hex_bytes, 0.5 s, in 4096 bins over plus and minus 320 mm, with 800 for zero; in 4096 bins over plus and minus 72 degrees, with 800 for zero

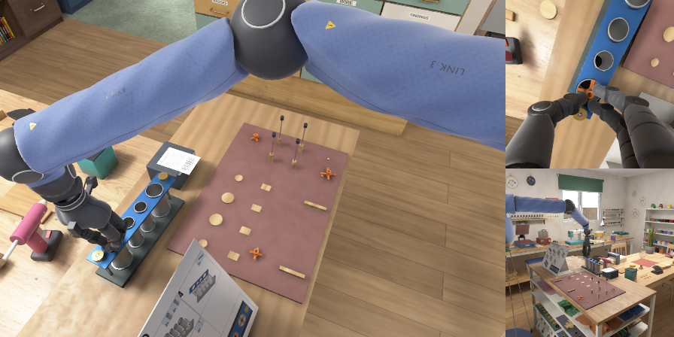R -337 767 398, 7 100 3, 99 -7 -8, 3, tips 0 -15 177, 15 13 179, -15 8 176. Base. Camera 909, 2 77 63, 100 -2 0

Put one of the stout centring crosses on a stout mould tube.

800800800800800800DC18007B580880084E80180084B803800800800
